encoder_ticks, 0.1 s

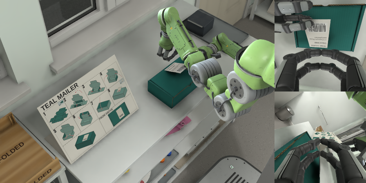R joints 12 3 21 58 134 -129 -26, 481 -34 142, -1 100 0, 44 1 90, 0, tips 19 -6 146, 18 7 146, -18 5 146, -18 -8 146. L joints -18 16 63 29 55 -132 -21, 579 6 173, 1 -12 -99, -2 99 -12, 0, tips 19 8 130, 18 -5 130, -18 -6 130, -18 6 130. Torso joints 710. Base. Camera -213 980 1370, 47 -45 -76, -69 -72 0
2187,2087,2288,2709,3576,583,1755,0,19,-6,146,18,7,146,-18,5,146,-18,-8,146,1845,2227,2761,2380,2678,542,1813,0,19,8,130,18,-5,130,-18,-6,130,-18,6,130,710,0,0,2048

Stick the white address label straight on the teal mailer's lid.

2187,2079,2292,2709,3570,589,1791,0,19,-3,144,18,4,144,-18,1,144,-18,-4,145,1802,2303,2646,2360,2575,599,1796,1,19,7,129,18,-3,129,-18,-4,128,-18,4,129,710,0,0,2048
